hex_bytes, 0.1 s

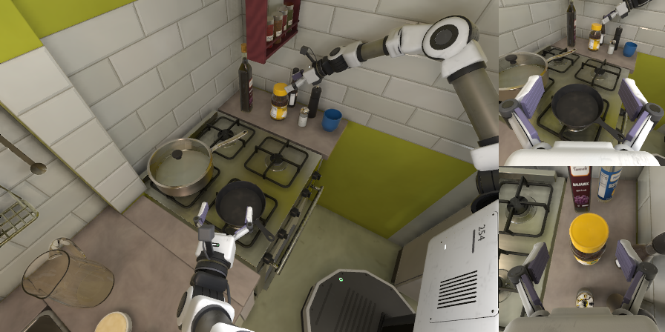R 161 569 874, -71 63 31, 41 1 91, 87. L -64 498 255, 14 13 98, 99 -3 -14, 96. Camera 773, -2 80 61, 100 2 0

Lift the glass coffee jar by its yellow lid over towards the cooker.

7F68278047EA80C81616D800800800800800800000
